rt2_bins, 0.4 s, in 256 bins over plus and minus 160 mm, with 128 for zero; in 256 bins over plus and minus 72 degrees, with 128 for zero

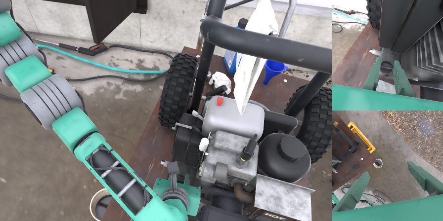R 474 -34 921, 0 0 -100, 0 -100 0, 104. L 515 354 756, -33 67 -67, 89 45 1, 29. Base. Camera 625 111 1447, -34 46 -82, 76 65 5

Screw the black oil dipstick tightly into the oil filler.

0 128 128 128 128 128 128 0 131 129 128 128 128 88 255 128 128 128
